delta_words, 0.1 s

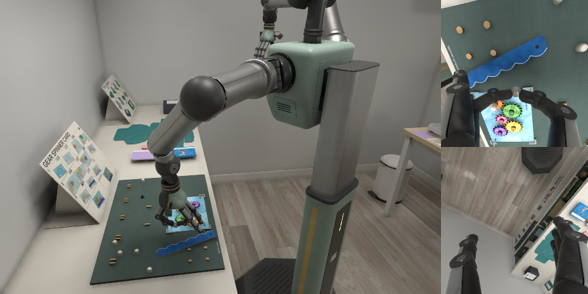R 264 256 1740, 0 100 0, -72 0 -69, 126, tips 0 -75 145, 23 74 147, 0 74 147, -23 74 147. L -143 680 816, 6 100 -1, -100 6 6, 9, tips 0 16 129, 23 -86 142, 0 -10 131, -23 -82 143. Base. Camera 744, 1 42 91, 100 -1 0

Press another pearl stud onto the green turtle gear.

R right 0 tipaway 0 L right 7 down 1 away 51 ccw 7 close 9t500487492i500498499m500518488r500504502 B500500500
